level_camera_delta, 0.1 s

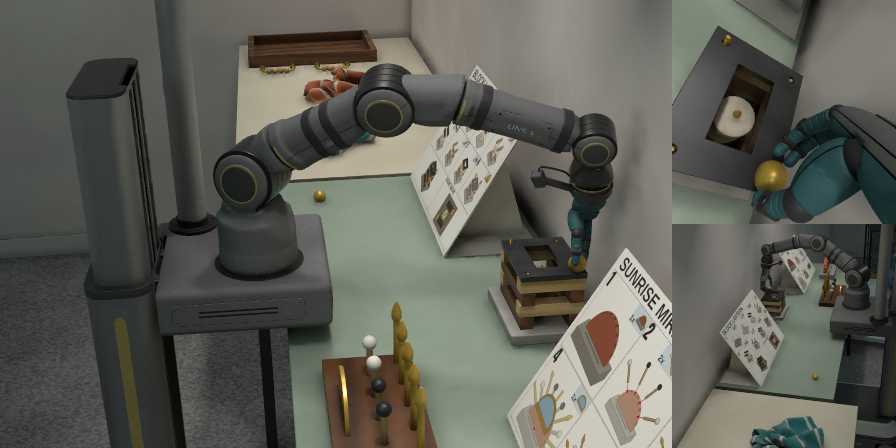R 367 697 1360, -11 94 -32, 31 34 89, 34, tips 13 16 104, 18 63 105, 3 63 105. Base. Camera 836, -1 42 91, 100 3 0

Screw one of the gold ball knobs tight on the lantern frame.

R498501499500459500501t500500500i500500500m500500500 B500500500
